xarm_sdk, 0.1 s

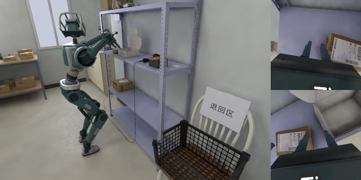R 535 125 1110, 58 -17 -80, -26 -96 2, 54. L 598 347 1069, 62 -17 -76, -26 -97 0, 30. Base. Camera -317 -1678 1406, 47 79 -40, 85 -52 -3
right.set_servo_cartesian([535.0, 124.8, 1110.0, 178.7, -37.0, -14.4])
right.set_gripper_position(420)
left.set_servo_cartesian([597.8, 347.1, 1068.6, -179.9, -40.3, -15.2])
left.set_gripper_position(231)
base.move(0.0, 0.0, 0.0)

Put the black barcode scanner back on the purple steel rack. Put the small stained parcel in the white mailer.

right.set_servo_cartesian([536.0, 124.7, 1110.0, 178.9, -37.1, -14.5])
left.set_servo_cartesian([597.7, 347.1, 1068.6, -179.9, -40.3, -15.2])
base.move(-0.1, 0.1, 0.0)
